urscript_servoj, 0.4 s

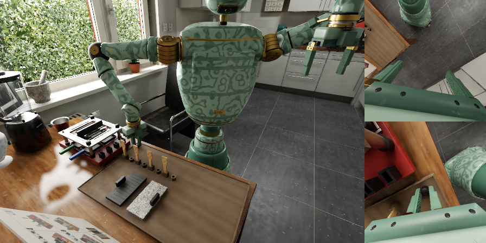R joints 78 99 -139 128 49 -48 27, 142 -425 25, 1 0 -100, -63 78 -1, 20. L joints 141 49 -111 110 159 -114 95, 404 232 454, 0 0 -100, 0 100 0, 110. Torso joints 356. Base. Camera 925 -272 595, -87 9 -49, 11 99 0
servoj([1.3683, 1.7344, -2.4247, 2.2395, 0.8587, -0.8400, 0.4650]) # right
rq_move(209) # right
servoj([2.4621, 0.8526, -1.9432, 1.9198, 2.7781, -1.9978, 1.6497]) # left
rq_move(0) # left
set_torso([0.356])
set_base([0.000, 0.000, 0.0000])

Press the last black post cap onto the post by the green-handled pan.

servoj([1.1978, 1.8603, -2.1754, 2.3066, 0.9980, -0.8684, 0.3113]) # right
rq_move(255) # right
servoj([2.4648, 0.8524, -1.9431, 1.9190, 2.7811, -2.0001, 1.6505]) # left
set_torso([0.355])
set_base([0.000, 0.000, -0.0002])
